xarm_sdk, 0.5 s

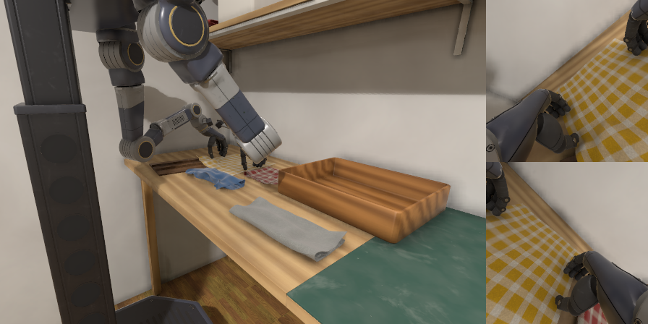R 505 106 776, 2 0 -100, 98 20 2, 46, tips 15 16 124, 21 77 125, 4 77 125, -13 78 122, -28 79 109. L 479 324 777, 2 0 -100, -100 -3 -2, 45, tips 15 -17 124, 21 -77 126, 4 -77 125, -12 -77 121, -27 -79 109. Base. Camera -116 -705 1070, 56 78 -27, 81 -58 1
right.set_servo_cartesian([505.3, 106.3, 775.5, 179.0, 0.1, 101.8])
right.set_gripper_position(405)
right.move_thumb(14.7, 16.4, 124.1)
right.move_index(20.8, 77.0, 125.2)
right.move_middle(4.0, 77.3, 125.5)
right.move_ring(-12.6, 77.6, 121.7)
right.move_little(-27.7, 79.4, 109.3)
left.set_servo_cartesian([478.5, 324.4, 777.3, -178.9, -0.3, -88.2])
left.set_gripper_position(402)
left.move_thumb(14.8, -16.6, 124.4)
left.move_index(21.0, -77.1, 125.5)
left.move_middle(3.8, -76.7, 125.2)
left.move_ring(-12.2, -77.4, 121.4)
left.move_little(-27.2, -79.3, 109.3)
base.move(0.0, 0.0, 0.0)

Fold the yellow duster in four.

right.set_servo_cartesian([505.1, 106.5, 772.8, 179.5, 0.0, 101.8])
right.set_gripper_position(385)
right.move_thumb(15.4, 19.2, 124.5)
right.move_index(20.8, 75.1, 125.2)
right.move_middle(4.0, 74.9, 125.2)
right.move_ring(-12.6, 75.6, 121.7)
right.move_little(-27.7, 77.4, 109.3)
left.set_servo_cartesian([478.6, 324.0, 773.8, -179.4, -0.2, -88.2])
left.set_gripper_position(391)
left.move_thumb(14.8, -18.8, 124.4)
left.move_index(21.0, -75.1, 125.5)
left.move_middle(3.8, -74.7, 125.2)
left.move_ring(-12.2, -75.4, 121.4)
left.move_little(-27.2, -77.9, 109.3)
